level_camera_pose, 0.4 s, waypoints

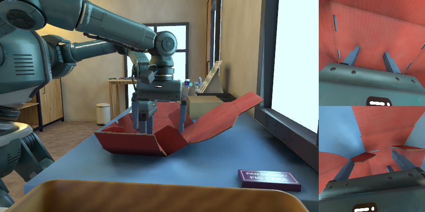R -5 162 626, -5 100 1, -99 -5 14, 110. L -44 235 778, 0 100 0, -22 0 -98, 68. Base. Camera 250, 0 17 99, 100 1 0
R499540406495600501401495514110 L489559445500600500478500402068 B500500500

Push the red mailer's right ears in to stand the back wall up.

R490540408492600502401491513110 L489563444499600501478501402070 B499500500
